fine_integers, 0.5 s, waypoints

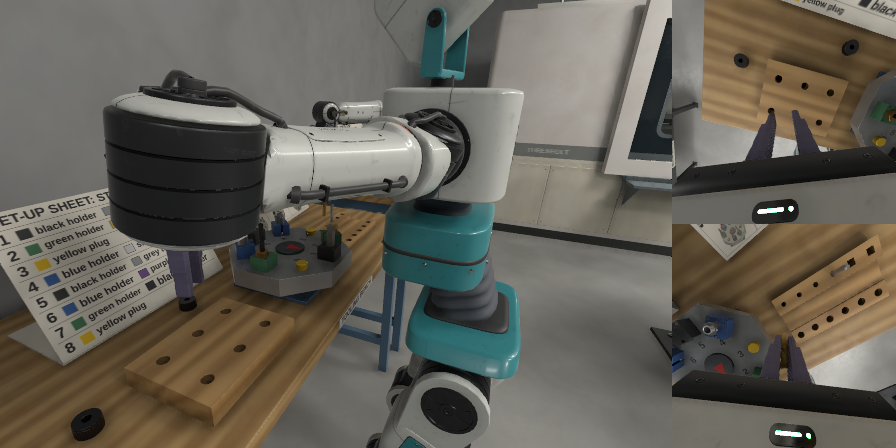R 426 -221 174, 2 -1 -100, -61 -79 0, 11. L 365 361 194, 0 0 -100, 41 -91 0, 30. Base. Camera -45 691 472, 40 -85 -35, -90 -43 2
42569,-22074,17363,29724,-10056,300,1106,36516,36103,19350,30693,6669,67,3029,0,0,0

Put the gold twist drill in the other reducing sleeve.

34497,-11030,19351,31199,-3884,157,0,36471,36116,19269,30617,6874,78,3029,-2,-3,3
